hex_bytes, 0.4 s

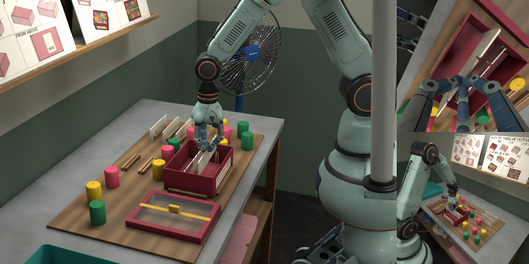R 27 656 1247, -1 100 -4, -96 0 26, 0, tips 0 -9 145, 5 4 146, -5 4 145. Base. Camera 776, 0 44 90, 100 0 0

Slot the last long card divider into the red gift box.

7F27FF8BD8047FE86EC46800800800800800800800800800800800800
